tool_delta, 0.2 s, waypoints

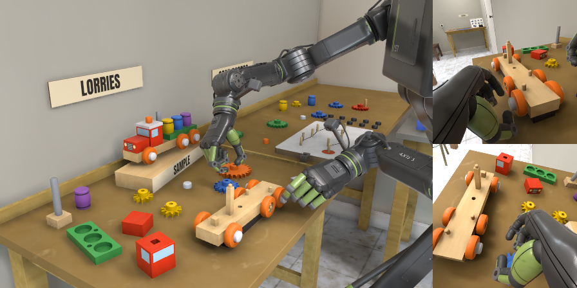R 41 381 882, 37 90 -21, -70 12 -71, 15, tips 17 25 107, 17 68 108, 6 43 74, -10 40 66, -22 39 59. L 159 414 794, -65 76 10, 54 36 76, 15, tips 17 -25 106, 17 -68 108, 6 -43 74, -10 -40 66, -22 -39 59. Base. Camera 1244, 0 34 94, 100 -1 0

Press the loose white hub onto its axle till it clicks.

R518481502510512491500t500500500i500500500m500500500r500500500l501500499 L500500500500500500501t500500500i500500500m500500500r500501499l501501500 B500500500
